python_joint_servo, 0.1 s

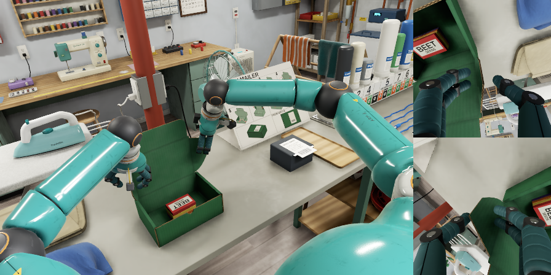R joints 117 56 -76 81 78 -77 -92, 690 -158 181, 47 0 -88, -72 57 -38, 37, tips 0 -27 146, 12 27 146, -12 28 146. L joints 110 54 -63 92 70 -87 -50, 643 116 183, 47 -1 -88, 33 93 16, 36, tips 0 27 146, 12 -27 146, -12 -26 146. Torso joints 397. Base. Camera -39 253 674, 75 -44 -49, -55 -83 -9
right.servo_j([2.046, 0.980, -1.334, 1.407, 1.366, -1.338, -1.609])
right.gripper.move(0.037)
right.move_thumb(0.000, -0.027, 0.146)
right.move_index(0.012, 0.027, 0.146)
right.move_middle(-0.012, 0.028, 0.146)
left.servo_j([1.916, 0.938, -1.096, 1.606, 1.227, -1.521, -0.868])
left.gripper.move(0.036)
left.move_thumb(0.000, 0.027, 0.146)
left.move_index(0.012, -0.027, 0.146)
left.move_middle(-0.012, -0.026, 0.146)
torso.move(0.397)
base.move(0.000, 0.000, 0.000)

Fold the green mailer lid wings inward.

right.servo_j([2.043, 0.979, -1.329, 1.401, 1.369, -1.345, -1.573])
right.gripper.move(0.028)
right.move_thumb(0.000, -0.021, 0.146)
right.move_index(0.012, 0.022, 0.146)
right.move_middle(-0.012, 0.024, 0.146)
left.servo_j([1.909, 0.941, -1.087, 1.608, 1.227, -1.521, -0.827])
left.gripper.move(0.027)
left.move_thumb(0.000, 0.021, 0.146)
left.move_index(0.012, -0.022, 0.146)
left.move_middle(-0.012, -0.021, 0.146)
